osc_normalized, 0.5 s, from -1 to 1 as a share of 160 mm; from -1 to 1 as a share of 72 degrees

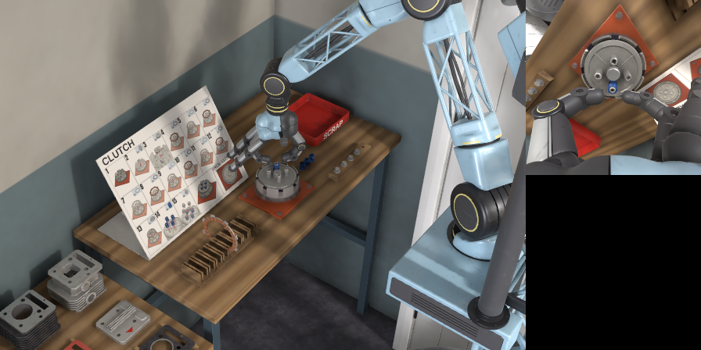R 671 15 101, 0 0 -100, 68 73 0, 27, tips 0 -26 157, 30 125 157, 0 24 160, -30 123 159. Base. Camera -359 1367 1486, 47 -60 -65, -78 -63 1

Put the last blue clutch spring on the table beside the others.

[0.001, 0.008, -0.108, 0.000, 0.000, 0.000, 0.65, 0.000, 0.000, 0.000, 0.000, 0.000, 0.000, 0.000, 0.000, 0.000, 0.000, 0.000, 0.000, 0.000, 0.000, 0.000]
